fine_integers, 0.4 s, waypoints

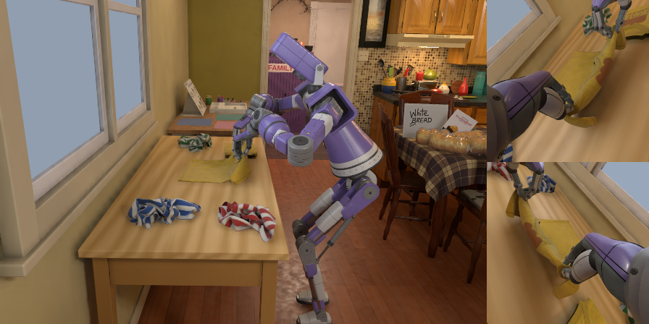R 424 -129 928, 0 1 -100, 84 55 0, 0, tips 16 43 122, 21 58 125, 5 58 124, -13 54 122. L 425 126 928, 0 0 -100, -84 55 0, 0, tips 17 -46 122, 22 -59 126, 5 -52 123, -12 -51 122. Base. Camera 463 1864 1450, -2 -95 -30, -100 2 2
42402,-12863,92819,-14944,-27561,-39,23,1639,4265,12198,2127,5799,12479,456,5777,12403,-1255,5426,12203,42461,12631,92824,14977,-27609,10,0,1748,-4597,12191,2191,-5868,12597,505,-5226,12326,-1226,-5093,12170,0,0,0

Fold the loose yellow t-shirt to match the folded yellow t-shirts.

42159,-12850,91501,-14111,-28341,860,0,1654,5256,11790,2024,5017,12163,461,5619,12316,-1254,5452,12199,42183,12091,91471,13498,-28806,-1728,0,2103,-8043,9964,1940,-3146,11206,469,-4459,11871,-1227,-5181,12173,41,-1,0
